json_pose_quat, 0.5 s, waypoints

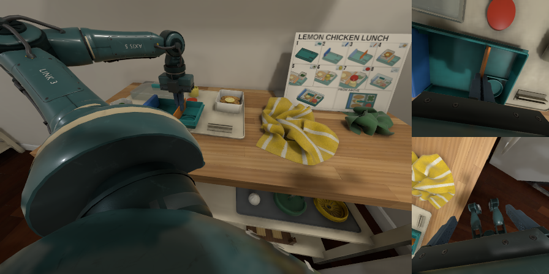R 416 -18 247, 0 0 -100, 0 -100 0, 110. L 243 532 48, -1 0 -100, 73 -69 -1, 3. Base. Head 58 42. Camera 73 71 321, 39 63 -67, 85 -53 0
{"right": {"position": [0.416, -0.018, 0.247], "rotation": [0.000, -1.000, 0.000, 0.000], "gripper": 0.110}, "left": {"position": [0.243, 0.532, 0.048], "rotation": [0.002, -0.919, -0.395, 0.002], "gripper": 0.003}, "base": [0.000, 0.000, 0.000], "head": [1.012, 0.732]}

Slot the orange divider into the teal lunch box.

{"left": {"rotation": [0.002, -0.919, -0.395, 0.003], "gripper": 0.018}}
